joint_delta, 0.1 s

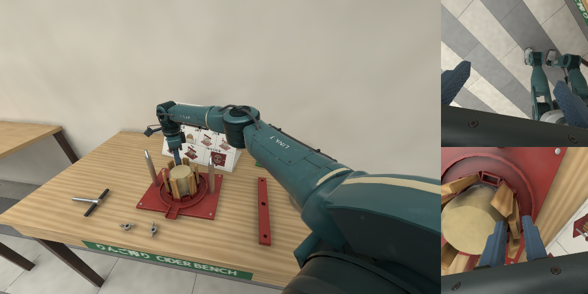R joints 90 15 -102 36 -80 83 -55, 640 -206 134, 0 0 -100, 97 -24 0, 22. L joints 128 67 -93 106 -65 115 37, 363 327 391, -1 -1 -100, -15 -99 1, 110. Torso joints 404. Base. Head -35 34. Camera 102 -51 551, 68 -48 -56, -58 -82 0

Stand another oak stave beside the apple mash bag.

R515509502516502513506500 L500500500500500500500500 B500500500
